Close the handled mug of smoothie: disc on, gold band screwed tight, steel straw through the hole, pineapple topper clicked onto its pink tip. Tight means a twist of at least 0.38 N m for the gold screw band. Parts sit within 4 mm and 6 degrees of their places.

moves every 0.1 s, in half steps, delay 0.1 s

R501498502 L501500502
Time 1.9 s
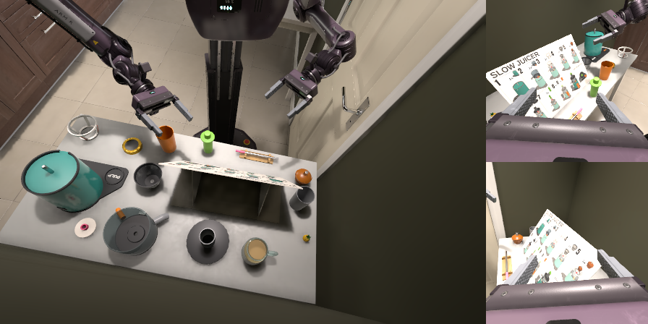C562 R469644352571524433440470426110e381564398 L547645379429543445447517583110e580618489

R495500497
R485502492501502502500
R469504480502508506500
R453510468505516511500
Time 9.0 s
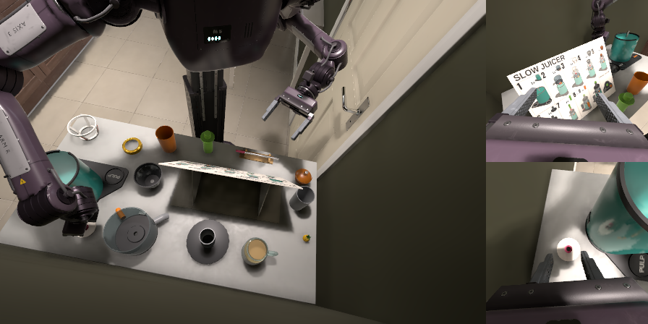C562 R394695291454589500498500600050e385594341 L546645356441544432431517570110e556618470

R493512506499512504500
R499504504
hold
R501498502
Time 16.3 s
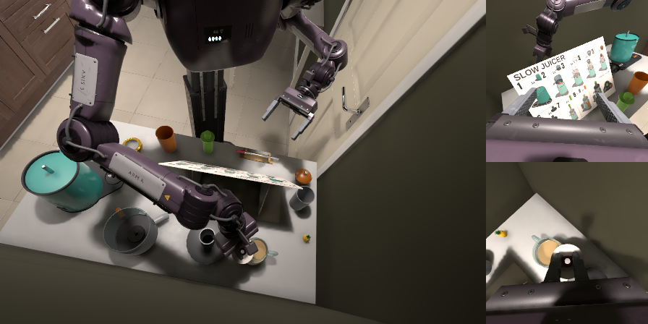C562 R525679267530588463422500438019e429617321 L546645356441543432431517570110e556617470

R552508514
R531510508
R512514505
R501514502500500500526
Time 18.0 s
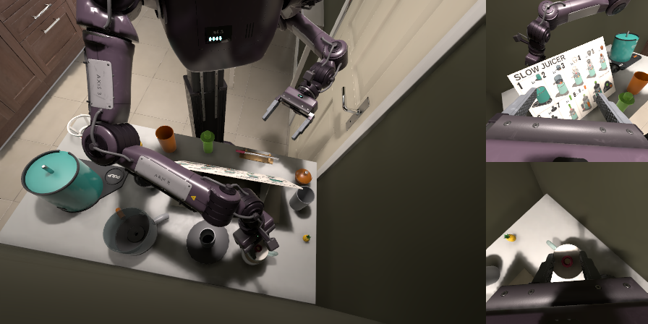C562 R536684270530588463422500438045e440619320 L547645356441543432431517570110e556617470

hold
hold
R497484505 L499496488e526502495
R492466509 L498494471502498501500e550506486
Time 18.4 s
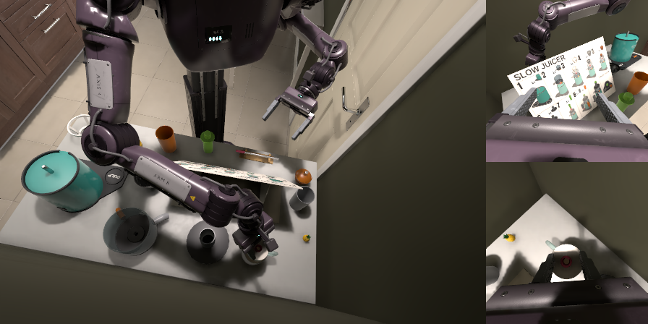C562 R535684270530588463422500438045e440619320 L546645356441543432431517570110e556617470

R480452510 L497490447509498508500
R466448512 L494486429513496515500
R436460510502502499500 L494486421515496523500
R405478511506506500500 L492486421518496526500e568536410
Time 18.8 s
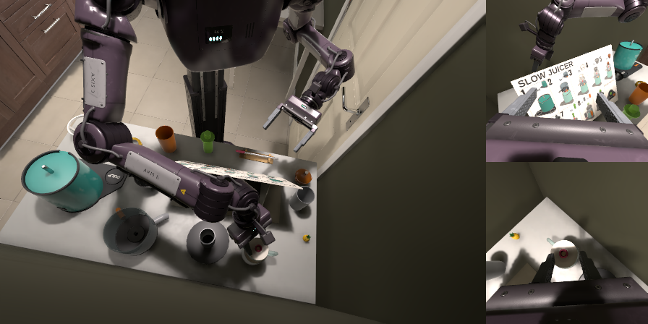C562 R530673272530588463422500438045e436618321 L546643343439543434428506570110e568623461

R389490511511510503500 L493486417519494522500e573524406
R385498514514512506540 L495488412518494513500e561522393
R387504518517514510540 L498492407516494498500e545520383
R387506520520516511540e449474504 L502496404511494480500e537512381
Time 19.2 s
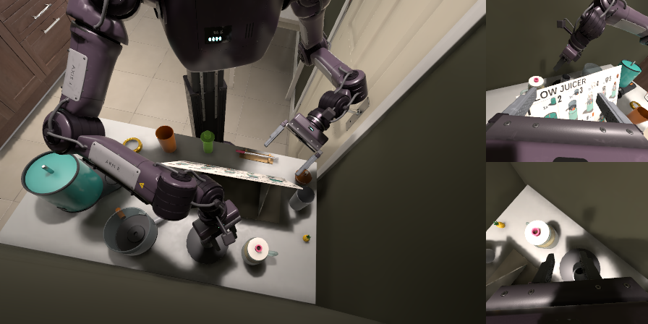C562 R506672274524592468417503444045e421617324 L545640323435544438426486566110e583630440

R386508524521518515540e449454490 L504500405506494471500e529504383
R386510531524518518538e451438481 L506502407504494470500e518498389
R388508538524520520500e453434482 L506506407502494479500e505494395
R388508545523522521500e457438489 L506510405502496487460e497492401
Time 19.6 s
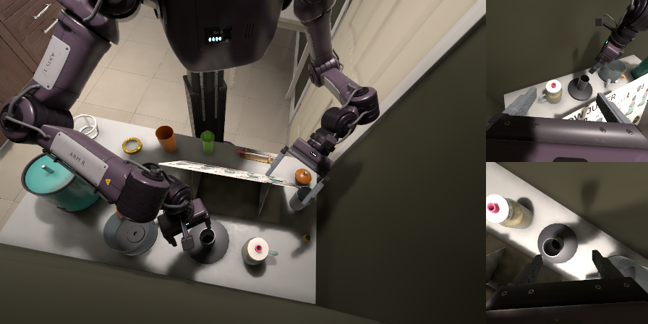C562 R481674280510598481410501456098e408607323 L546641301448558438422497562110e589631414

R392510550522522519500e459440495 L506518405500498494460e489490412
R395508555520522519500e461440501 L508528406499498498460e484488423
R401508562517524516500e460448512 L513544415500498500460e484488436
R407508566514524513500 L514560427498500501460e483490449
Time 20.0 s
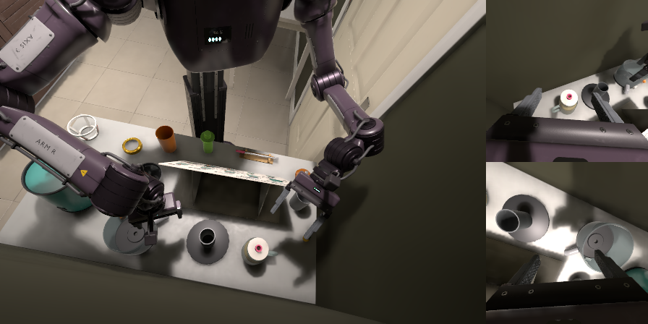C562 R458676291494600496404493472100e398593323 L548647279452561438421500561084e587629395

R411508573509524510500 L516578448498500501460e484494465
R416508578506524507500 L518590468498500499460e486498479
R424508582502522501500 L518596489498500499465e498498492
R432508582499522498500 L518600505e515492500
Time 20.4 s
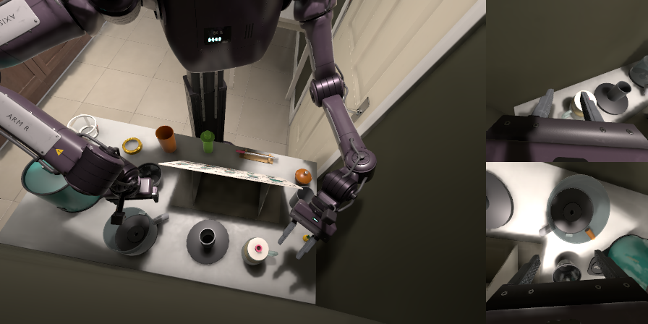C562 R438678307489599503401489490100e387583332 L551665268451561438421500561041e585627386

R437510587497522497500 L520602517e518492503
R444512589494522493500 L515600525e513494502
R449512592493520491500 L510596528e515492500
R454512594495518489500 L508584527e512490492
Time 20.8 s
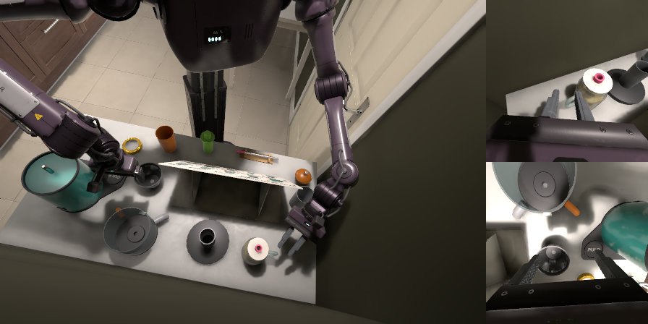C562 R424681326493600502401492507100e377565345 L555687271452561438421500561028e588626387

R461516596495518489500 L505562517e505490488
R466518597495518491500 L500536508e500492485
R469522596496516495500 L497516505
R474526597497516497500
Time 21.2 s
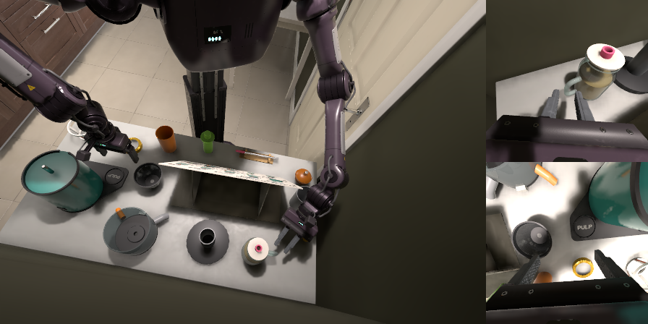C562 R415685347499600500402499521100e377550352 L556699274452561437421500561028e590624386

R478536598499514498500
R481546595502512499500 L501498502
R488558581
R493566562500502500500
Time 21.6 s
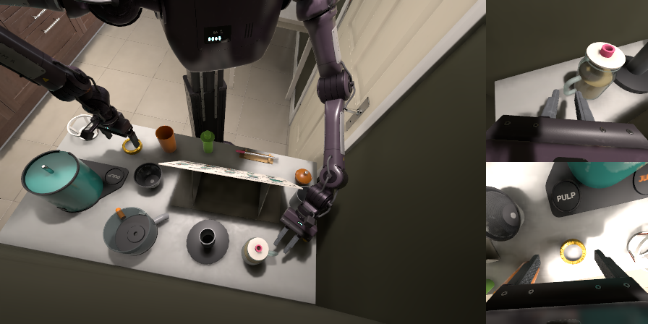C562 R410694368500600500405500530100e377556349 L555699274452561437421500561028e590624385

R498556538
R502538516
R502518506
hold
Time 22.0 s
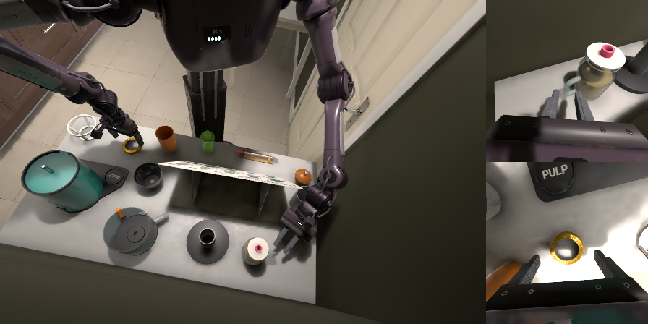C562 R410705375500600500405500530100e377571347 L555699274452561437421500561028e590624385

hold
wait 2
R502500501 L501498504
hold
L501498504
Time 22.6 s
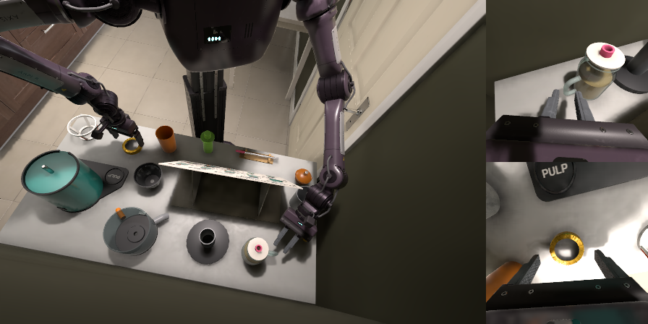C562 R410705375500600500405500530100e377572347 L555699274452561437421500561028e590624385

hold
hold
R502510501 L497504497
R501520502 L493510491e491494477
R500530500 L487514485e489490468
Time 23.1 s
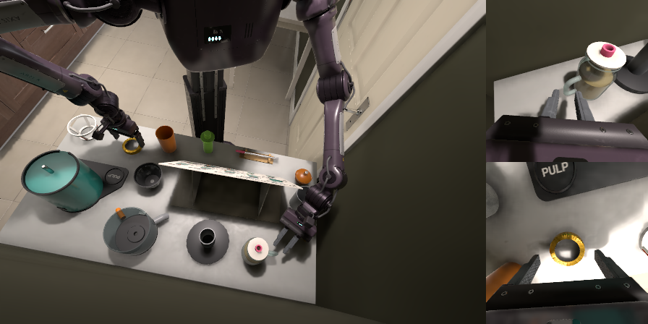C562 R410707375500600500405500530100e377573347 L555700273452561437421500561028e589624385

R500536500 L486518481e483488461
R500532500 L487516483e479490464
R501522502 L493510490e484492473
R502512501498502501500 L497504497
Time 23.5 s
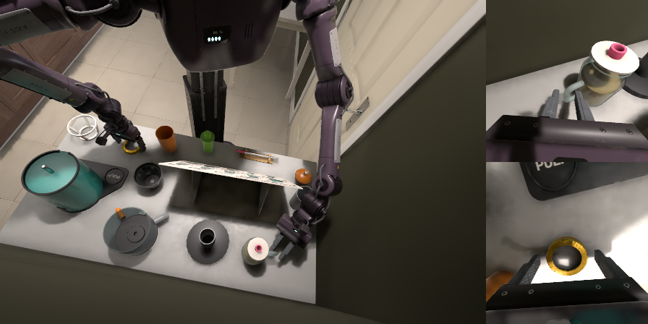C562 R410714374500600500405500531100e378580346 L552704269452561437421500561028e586621378

hold
R501498504
R499498504500500500460 L501500504500500500472
R499500502500500500460 L501500502
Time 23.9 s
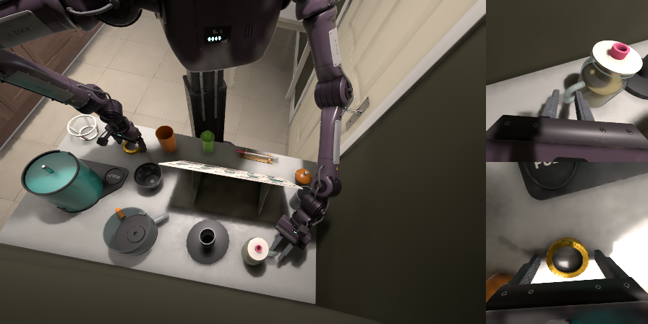C562 R410715375500600500405500531100e379581346 L552704268452561437421500561028e585621376

R501500502500500500460
R502498501500500500460
R501498502500500500460
R501498502500500500490
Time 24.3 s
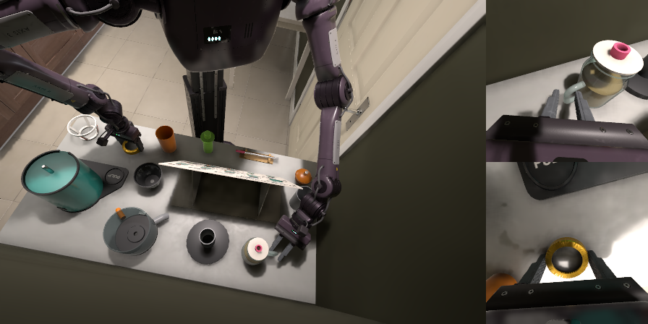C562 R410715375500600500405500531075e379581346 L552705268452561437421500561028e585621376

R501500502501500502490
R501500502500500500490
hold
hold
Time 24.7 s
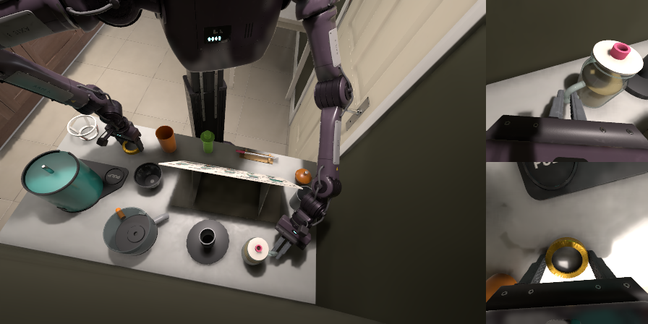C562 R410715374500600500405500531075e379581346 L552705268451561438421500561011e585621376

hold
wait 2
R501484502
R502466499
R506452486
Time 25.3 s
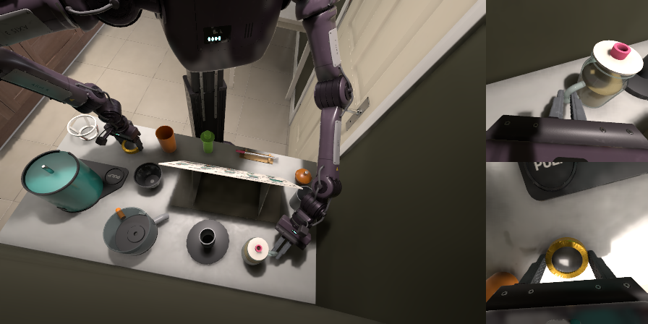C562 R410713374500600500405500531075e378580346 L552705268451561438421500561011e585621376

R513442467
R523436441
R531436418
R537438410
